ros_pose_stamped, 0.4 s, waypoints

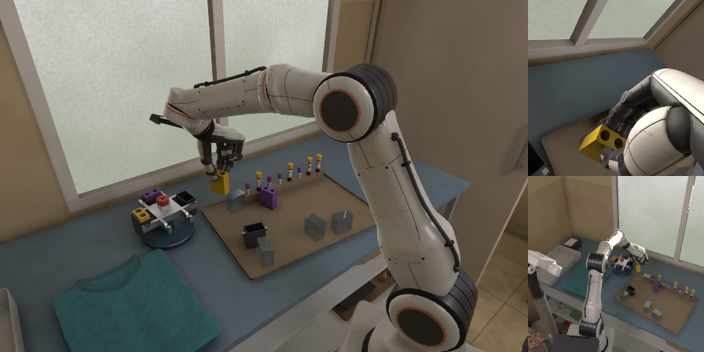R 672 -230 188, 0 -5 -100, 7 -100 5, 23, tips 21 44 176, 33 88 178, 9 89 177, -14 60 79, -31 60 72. Base. Camera 121 467 709, 42 -74 -52, -87 -50 1
pose: {position: {x: 0.6718, y: -0.2303, z: 0.1885}, orientation: {x: 0.999, y: 0.036, z: -0.003, w: 0.024}}
gripper: {position: 0.0232}
thumb: {thumb_x: 0.0210, thumb_y: 0.0441, thumb_z: 0.1758}
index: {index_x: 0.0334, index_y: 0.0883, index_z: 0.1781}
middle: {middle_x: 0.0086, middle_y: 0.0888, middle_z: 0.1773}
ring: {ring_x: -0.0140, ring_y: 0.0603, ring_z: 0.0793}
little: {little_x: -0.0311, little_y: 0.0596, little_z: 0.0721}
base: {forward: 0.0000, left: 0.0000, turn_left: 0.000}

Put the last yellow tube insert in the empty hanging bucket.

pose: {position: {x: 0.7620, y: -0.1679, z: 0.1900}, orientation: {x: 0.990, y: -0.138, z: -0.004, w: 0.019}}
gripper: {position: 0.0087}
thumb: {thumb_x: 0.0233, thumb_y: 0.0633, thumb_z: 0.1694}
index: {index_x: 0.0318, index_y: 0.0768, index_z: 0.1747}
middle: {middle_x: 0.0082, middle_y: 0.0790, middle_z: 0.1734}
ring: {ring_x: -0.0142, ring_y: 0.0606, ring_z: 0.0791}
little: {little_x: -0.0306, little_y: 0.0596, little_z: 0.0719}
base: {forward: 0.0001, left: 0.0000, turn_left: 0.000}
